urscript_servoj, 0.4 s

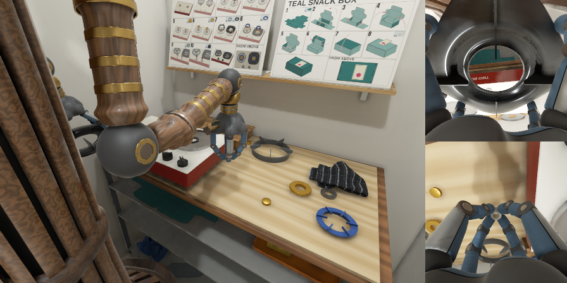R joints -4 -21 31 121 10 -102 -31, 331 -443 927, 0 -1 -100, 99 14 0, 15, tips 0 -18 179, 18 0 178, 0 17 179, -18 0 179. L joints -3 -35 -13 138 -4 -94 -68, 295 126 982, 14 -10 -98, -17 98 -12, 195, tips 0 126 167, 127 0 167, 0 -127 168, -127 0 167. Torso joints 615. Base. Camera -374 -473 1362, 88 11 -47, 12 -99 -1
servoj([-0.0627, -0.3658, 0.5367, 2.1046, 0.1788, -1.7781, -0.5497]) # right
rq_move(235) # right
set_thumb([0.000, -0.018, 0.179]) # right
set_index([0.018, 0.000, 0.178]) # right
set_middle([0.000, 0.017, 0.179]) # right
set_ring([-0.018, 0.000, 0.179]) # right
servoj([-0.0487, -0.6193, -0.2245, 2.4127, -0.0629, -1.6429, -1.1789]) # left
rq_move(0) # left
set_thumb([0.000, 0.126, 0.167]) # left
set_index([0.127, 0.000, 0.167]) # left
set_middle([0.000, -0.127, 0.168]) # left
set_ring([-0.127, 0.000, 0.167]) # left
set_torso([0.615])
set_base([0.000, 0.000, 0.0000])

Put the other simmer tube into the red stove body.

servoj([-0.1141, -0.3405, 0.3561, 2.1588, 0.1204, -1.8349, -0.3361]) # right
rq_move(254) # right
set_thumb([0.000, -0.010, 0.175]) # right
set_index([0.006, 0.000, 0.172]) # right
set_middle([0.000, 0.005, 0.172]) # right
set_ring([-0.006, -0.001, 0.172]) # right
servoj([-0.0486, -0.6196, -0.2243, 2.4149, -0.0622, -1.6444, -1.1793]) # left
set_thumb([-0.004, 0.084, 0.178]) # left
set_index([0.061, 0.000, 0.180]) # left
set_middle([0.000, -0.061, 0.181]) # left
set_ring([-0.064, -0.001, 0.180]) # left
set_base([0.000, 0.000, -0.0004])
